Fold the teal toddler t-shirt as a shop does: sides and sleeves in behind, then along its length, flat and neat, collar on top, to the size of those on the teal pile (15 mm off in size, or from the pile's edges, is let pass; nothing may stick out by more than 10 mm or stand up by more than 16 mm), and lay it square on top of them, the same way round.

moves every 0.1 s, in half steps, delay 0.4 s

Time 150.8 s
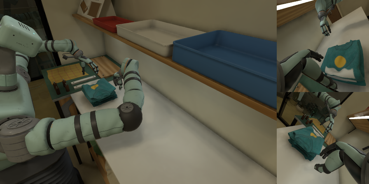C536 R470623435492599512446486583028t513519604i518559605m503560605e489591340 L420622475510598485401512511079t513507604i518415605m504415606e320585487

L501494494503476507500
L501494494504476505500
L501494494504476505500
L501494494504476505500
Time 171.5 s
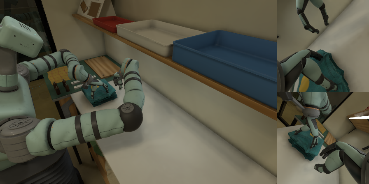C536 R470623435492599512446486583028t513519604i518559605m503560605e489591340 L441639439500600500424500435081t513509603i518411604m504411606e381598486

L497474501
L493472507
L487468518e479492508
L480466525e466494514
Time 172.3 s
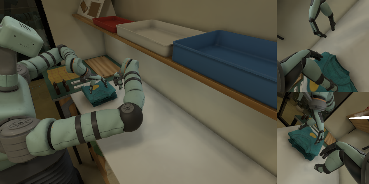C536 R470623435492599512446486583028t513519604i518559605m503560605e489591340 L440631442500600500424500436081t513510603i518411604m503411606e378592487

L476476532502502501500
L476478532
L477480533500502500500
L477482533500504500500
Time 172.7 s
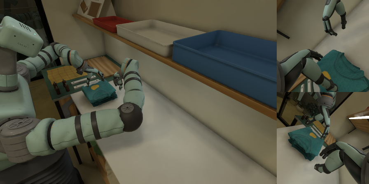C536 R470623435492599512446486583028t513519604i518559605m503560605e489591340 L434623450501600499423500436081t513510603i518411604m503411606e365588491

L478484531
L480486528500502500500
L481488526500502500500
L484492523502502501500
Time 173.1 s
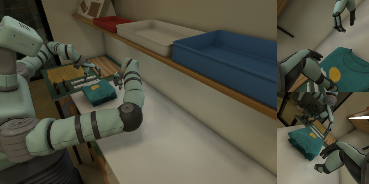C536 R470623435492599512446486583028t513519604i518559605m503560605e489591340 L429619458500600500422500437081t513510603i518411604m503411606e353587493

L487492518502502501500
L490492513500502500500
hold
hold
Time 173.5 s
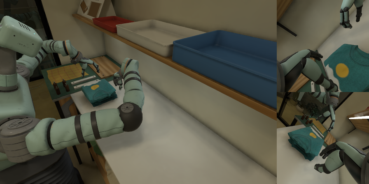C536 R470623435492599512446486583028t513519604i518559605m503560605e489591340 L425617465500600500421500439081t513510603i518411604m503411606e344586492

hold
hold
hold
hold
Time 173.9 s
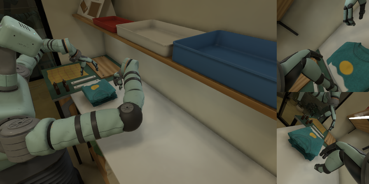C536 R470623435492599512446486583028t513519604i518559605m503560605e489591340 L423616467500600500420500440081t513510603i518411604m503411606e341585492

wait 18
L499498506
L499500516
L500500526
L500502531
L500502531
L502502532e492518502
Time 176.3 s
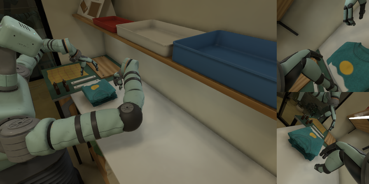C536 R470623435492599512446486583028t513519604i518559605m503560605e489591340 L423617468500600500420500440081t513510603i518411604m503411606e340586492

L502500527e496518502
L500500519e497508501
L499498509
hold
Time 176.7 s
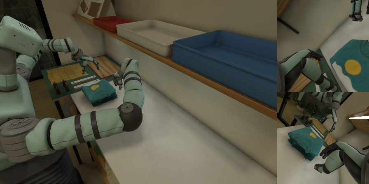C536 R470623435492599512446486583028t513519604i518559605m503560605e489591340 L423618475500600500420500440081t513510603i518411604m503411606e337587492

hold
hold
L504502493500498500500
L508506486500496500500
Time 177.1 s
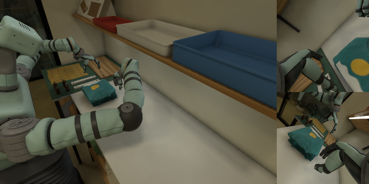C536 R470623435492599512446486583028t513519604i518559605m503560605e489591340 L424618479500600500420500440081t513510603i518411604m503411606e336588492

L511510483500494500500
L513514480500492500500
L515518479500492500500
L516520477500492500500
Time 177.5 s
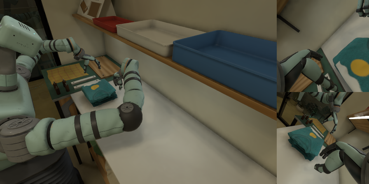C536 R470623435492599512446486583028t513519604i518559605m503560605e489591340 L425619478500600500421500438081t513510603i518411604m503411606e338589492

L516522477500492500500
L516522477501492498500
L513522480501494498500
L511522483500496500500
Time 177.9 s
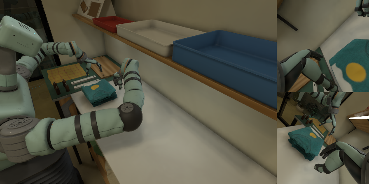C536 R470623435492599512446486583028t513519604i518559605m503560605e489591340 L428624474500600499425499434081t513510603i518411604m503411606e344592493

L507522485500496500500
L505522489
L502522492
L502522492
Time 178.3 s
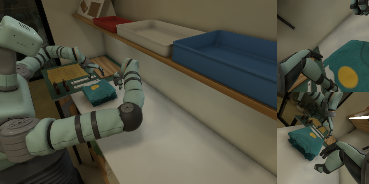C536 R470623435492599512446486583028t513519604i518559605m503560605e489591340 L431630470500600500428500430081t513510603i518411604m503411606e351595493

L501520494
L500516496
L499514494
L498512496
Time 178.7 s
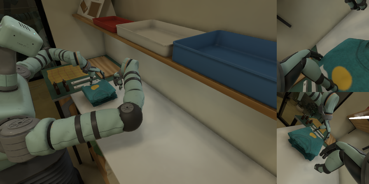C536 R470623435492599512446486583028t513519604i518559605m503560605e489591340 L432635469500600500429500429081t513510603i518411604m503411606e352597493

L498510496
L498508496
hold
L499500497
